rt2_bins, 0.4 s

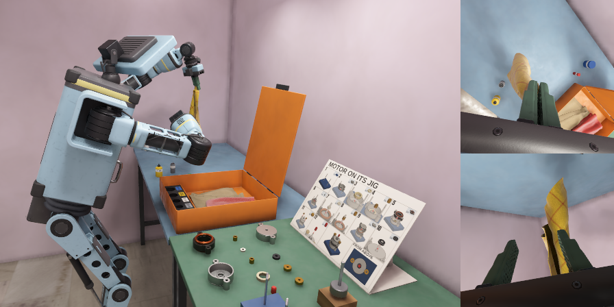R 456 217 261, 44 73 -52, -86 51 -1, 56. L 534 384 485, 29 4 -96, 55 -82 13, 3. Base. Camera 52 -1368 642, 35 89 -28, 93 -36 5

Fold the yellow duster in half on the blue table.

0 139 156 125 142 120 122 151 128 128 128 128 128 128 245 128 128 128
